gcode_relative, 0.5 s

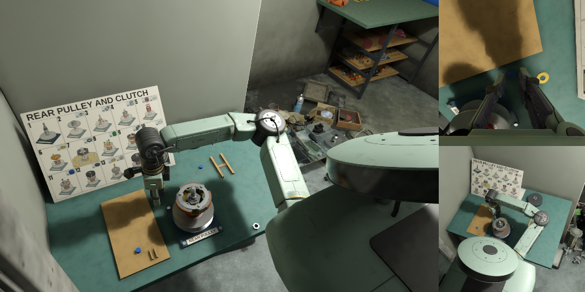R 613 251 890, 0 0 -100, 93 -36 0, 27. Base. Camera 51 379 1699, 60 -37 -71, -46 -88 7

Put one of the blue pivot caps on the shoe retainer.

G91 G1 X-0.8 Y-0.3 Z-16.4 A0.0 B0.0 C-0.2 S26.5
